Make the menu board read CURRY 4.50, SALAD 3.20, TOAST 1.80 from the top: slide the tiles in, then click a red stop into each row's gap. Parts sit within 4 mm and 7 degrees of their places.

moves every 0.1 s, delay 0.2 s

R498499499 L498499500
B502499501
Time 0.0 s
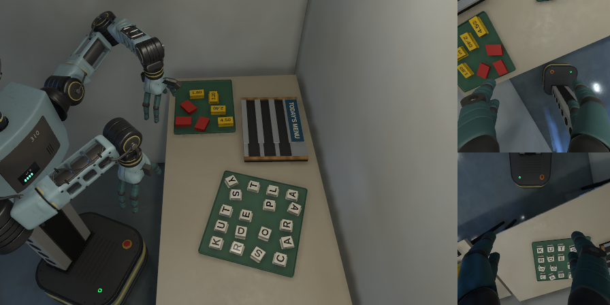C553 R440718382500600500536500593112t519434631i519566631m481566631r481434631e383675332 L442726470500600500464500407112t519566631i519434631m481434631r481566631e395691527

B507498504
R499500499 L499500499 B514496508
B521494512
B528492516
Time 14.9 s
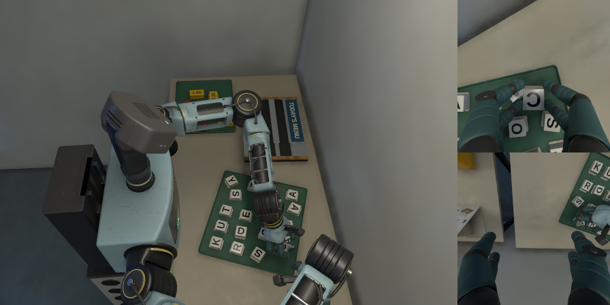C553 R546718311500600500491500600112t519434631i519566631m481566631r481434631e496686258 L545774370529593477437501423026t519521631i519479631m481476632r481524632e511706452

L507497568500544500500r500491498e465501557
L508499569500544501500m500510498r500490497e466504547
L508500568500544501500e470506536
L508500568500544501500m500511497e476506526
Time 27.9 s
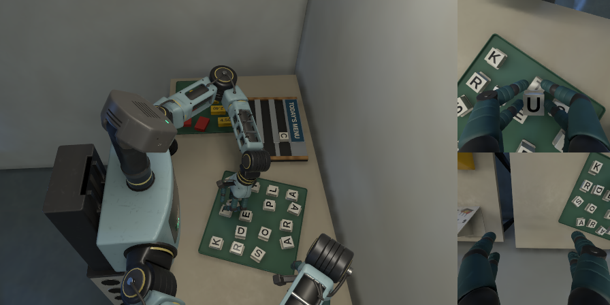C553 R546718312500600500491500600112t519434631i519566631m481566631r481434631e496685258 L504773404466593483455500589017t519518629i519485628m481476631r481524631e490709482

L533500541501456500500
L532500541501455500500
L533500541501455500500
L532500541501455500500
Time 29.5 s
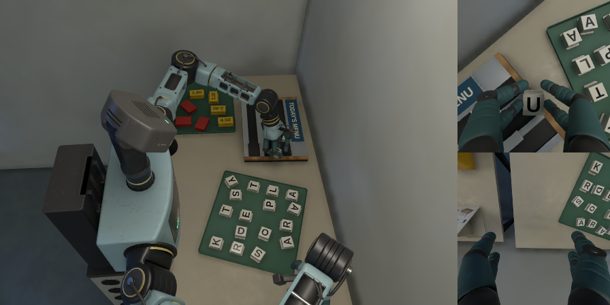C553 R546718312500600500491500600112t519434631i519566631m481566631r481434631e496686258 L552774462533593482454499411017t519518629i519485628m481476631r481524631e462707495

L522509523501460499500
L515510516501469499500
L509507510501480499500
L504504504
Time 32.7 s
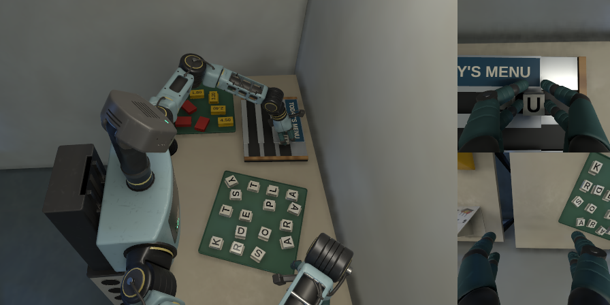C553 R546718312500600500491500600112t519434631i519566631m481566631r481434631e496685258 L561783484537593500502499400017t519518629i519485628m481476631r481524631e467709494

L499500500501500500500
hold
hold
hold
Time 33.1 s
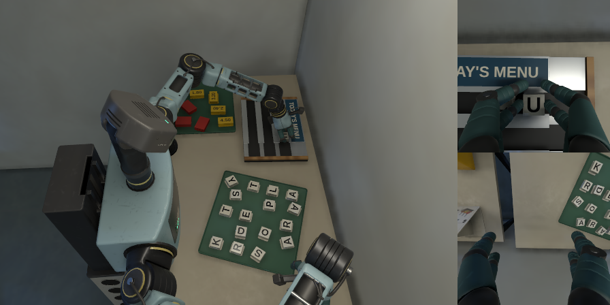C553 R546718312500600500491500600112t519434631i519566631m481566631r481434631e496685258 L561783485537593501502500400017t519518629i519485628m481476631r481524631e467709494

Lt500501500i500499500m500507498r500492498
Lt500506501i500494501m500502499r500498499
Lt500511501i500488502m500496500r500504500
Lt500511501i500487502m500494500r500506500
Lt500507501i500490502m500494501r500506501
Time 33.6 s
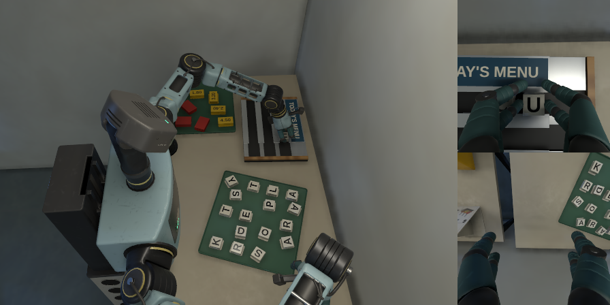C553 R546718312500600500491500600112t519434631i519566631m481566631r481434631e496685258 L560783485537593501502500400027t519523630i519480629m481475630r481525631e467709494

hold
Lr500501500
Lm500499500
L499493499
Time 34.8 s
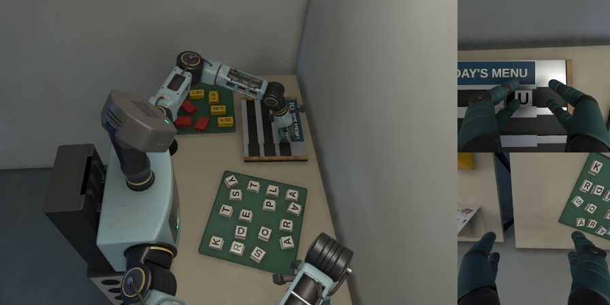C553 R546718312500600500491500600112t519434631i519566631m481566631r481434631e496685258 L560774476537593500500500400044t519530631i519470631m481470631r481530631e466707494

L494498436499504500500e521497493
L494499435499504500500
L494499436499504500500
L494500436500504500500
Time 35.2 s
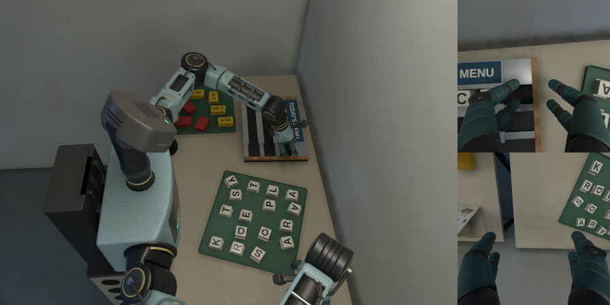C553 R546718312500600500491500600112t519434631i519566631m481566631r481434631e496685258 L559773455538593498495500400044t519530631i519470631m481470631r481530631e472707492

L494500436500504500500
L494499435500504500500
L495499435499504500500e536498477
L494499435499504500500
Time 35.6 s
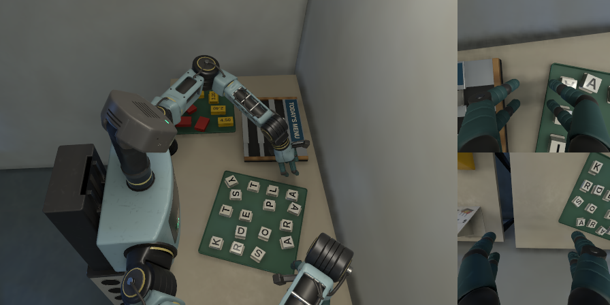C553 R546718312500600500491500600112t519434631i519566631m481566631r481434631e496685258 L557773433537593497491501400044t519530631i519470631m481470631r481530631e482707487

L494500436499504500500
L494500437500504500500
L494502437500505500500
L495504440500504500500e532505461
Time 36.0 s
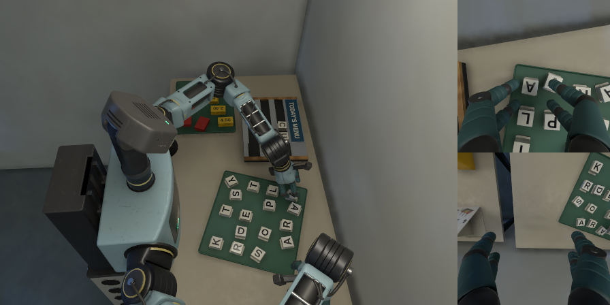C553 R546718311500600500491500600112t519434631i519566631m481566631r481434631e496686258 L556773411537593495486500401044t519530631i519470631m481470631r481530631e495707477

L495506447499504500500e526504465
L496507458499504500500
L496508471
L497506483
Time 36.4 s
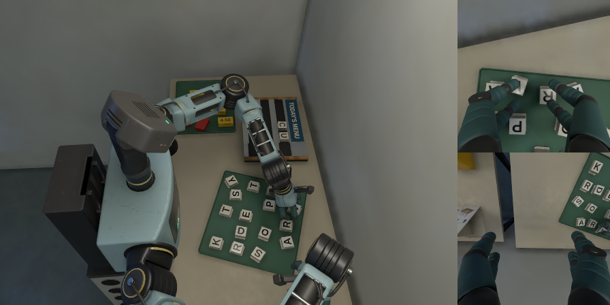C553 R546718311500600500491500600112t519434631i519566631m481566631r481434631e496686258 L555775392536593494482500402044t519530631i519470631m481470631r481530631e505709465

L498504492499501499500
hold
hold
hold
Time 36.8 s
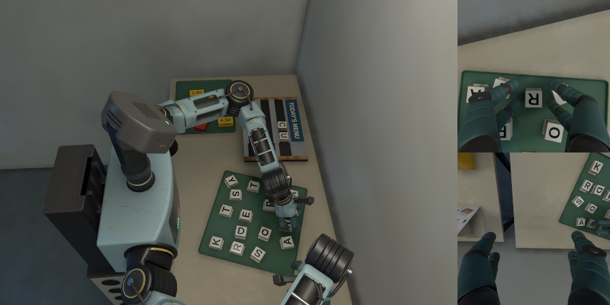C553 R546718311500600500491500600112t519434631i519566631m481566631r481434631e496686258 L554777387537593493480500402044t519530631i519470631m481470631r481530631e507710462

hold
hold
L499500502
hold
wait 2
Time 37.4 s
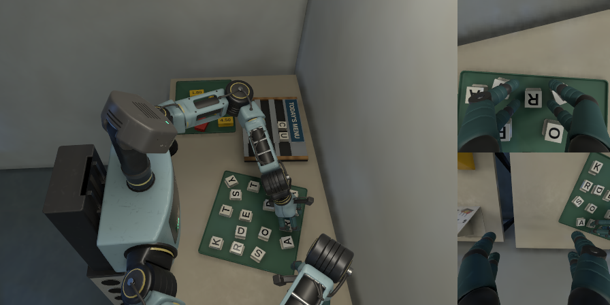C553 R546718311500600500491500600112t519434631i519566631m481566631r481434631e496686258 L554777388537593492480500402044t519530631i519470631m481470631r481530631e507710462

L499499501
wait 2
L499507501
L499514500
L499519500
L499519500
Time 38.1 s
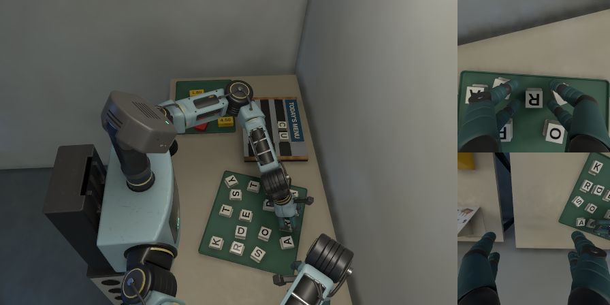C553 R546718311500600500491500600112t519434631i519566631m481566631r481434631e496686258 L554780388537593492480500402044t519530631i519470631m481470631r481530631e507711462

L499516501
L499511501
hold
hold
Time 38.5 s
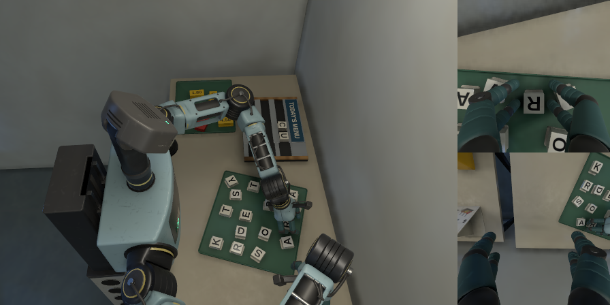C553 R546718311500600500491500600112t519434631i519566631m481566631r481434631e496686258 L555785388537593492480500402044t519530631i519470631m481470631r481530631e507714461

hold
L499500500
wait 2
Lt500495500i500505500m500505500r500495500
hold
Lt500495500i500505500m500505500
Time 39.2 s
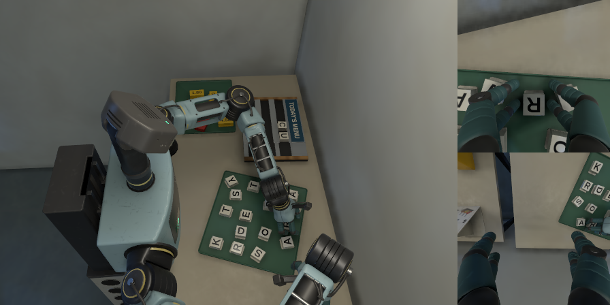C553 R546718311500600500491500600112t519434631i519566631m481566631r481434631e496686258 L555785388537593492480500402040t519528631i519472631m481471631r481528631e507715461

Lt500495500i500505500m500505500r500495500
Lt500499500i500502500m500501500r500499500
Lt500497499i500506499m500506499r500494499
Lt500495498i500509497m500510497r500490497
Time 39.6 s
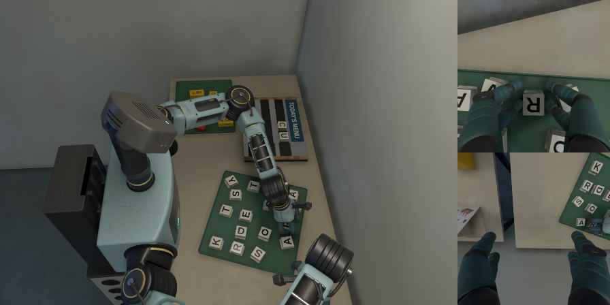C553 R546718311500600500491500600112t519434631i519566631m481566631r481434631e496686258 L555785388537593492480500402031t519523631i519477631m481475631r481525631e507715461

hold
Lt500495499i500507498m500511497r500489497
hold
L499494501
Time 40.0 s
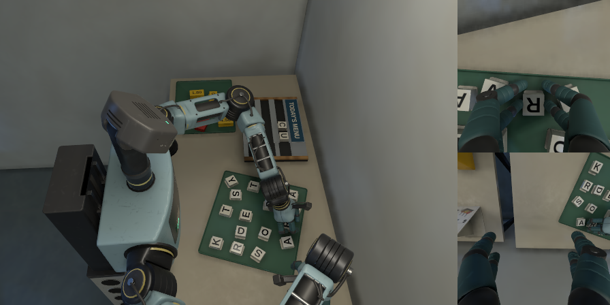C553 R546718311500600500491500600112t519434631i519566631m481566631r481434631e496686258 L555785388537593492480500402016t519517629i519486629m481476631r481523631e507715461

L499483501e501488501
L499475504500504500500t500505502i500492503m500503500r500497501e498485507
L499472509500511500500m500504500e494484513
L499476517500522500500i500493502m500505500r500496500e486488524
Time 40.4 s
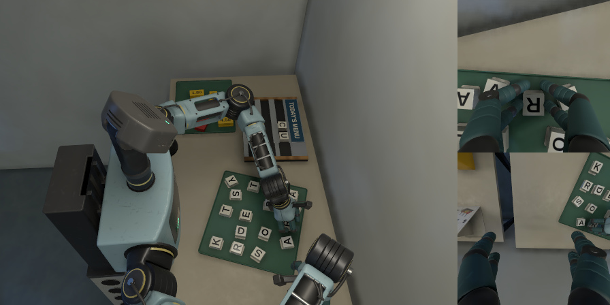C553 R546718311500600500491500600112t519434631i519566631m481566631r481434631e496686258 L555781388537593492479500402015t519517630i519486629m481476631r481524631e507712462

L499480525500532500500m500506500r500495500e480488531
L500486535500540500500m500506499r500494499
L500491543500544500500m500507499r500493499
L500495548500545500500r500493498
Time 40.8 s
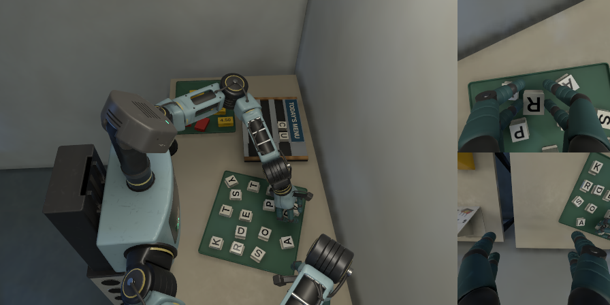C553 R546718311500600500491500600112t519434631i519566631m481566631r481434631e496686258 L554774397531593479443500418026t519521631i519479631m481476632r481524632e500708471

L500498550499545500500m500508498r500492498
L501499550500545500500r500491497
L501499550500545500500m500509498
L501500550500545500500m500509497r500491497e491501507
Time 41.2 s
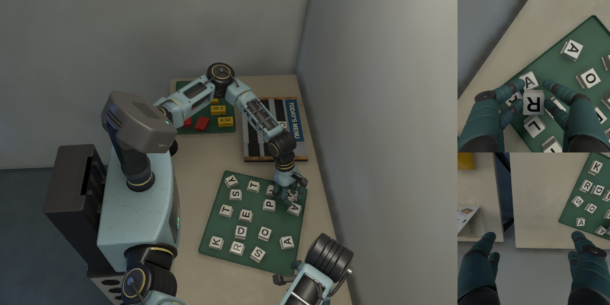C553 R546718312500600500491500600112t519434631i519566631m481566631r481434631e496686258 L554773411518593467412500452027t519521631i519479631m481476632r481524632e490708482

L500500550500545500500m500510497r500490497
L500500550500545501500
L500500549500546501500m500511497r500489497
L500500548500546500500
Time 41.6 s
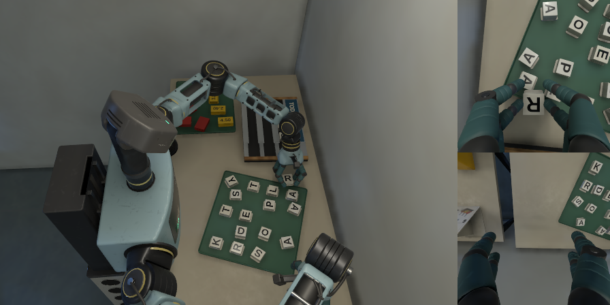C553 R546718312500600500491500600112t519434631i519566631m481566631r481434631e496686258 L554773430497593462400500510027t519521631i519479631m481476632r481524632e487709484

L500500548501546500500m500512496r500488496
L500500548501545500500
L499500548502545500500e517498485
L499501548502545500500m500513496r500487496e517497484
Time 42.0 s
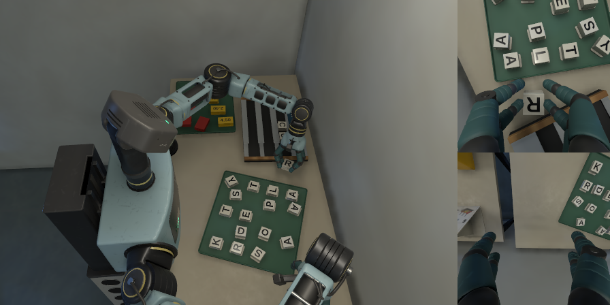C553 R546718312500600500491500600112t519434631i519566631m481566631r481434631e496686258 L554773445480592467416501554027t519521631i519479631m481476632r481524631e491710481

L499502548502546500500e518498483
L499504545502546500500m500514496r500486496e516500484
L499507539502546500500e514501485
L499509530502541500500m500515495r500485496
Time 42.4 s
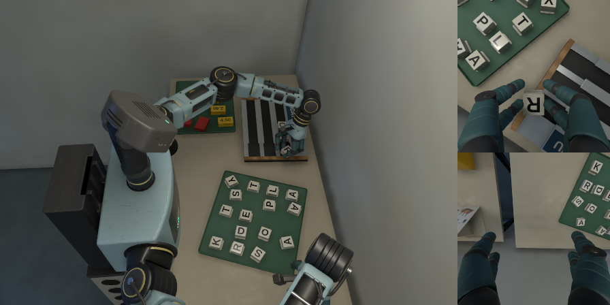C553 R546718312500600500491500600112t519434631i519566631m481566631r481434631e496685258 L553774461467593482455501589027t519521631i519479631m481476631r481523631e496710476

L499510521502532501500
L498509514502521500500m500516495
L499505507501511500500r500484495
Lm500516495r500483495
